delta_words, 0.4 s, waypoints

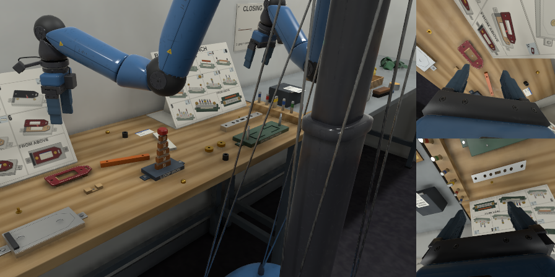R 200 302 1371, -16 97 19, -75 0 -67, 94. L -388 368 921, 0 100 1, 1 -1 100, 70. Base. Camera 1380, 2 42 91, 100 -4 0

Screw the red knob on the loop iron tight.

R left 1 tipaway 0 L left 1 down 1 away 1 B500500500
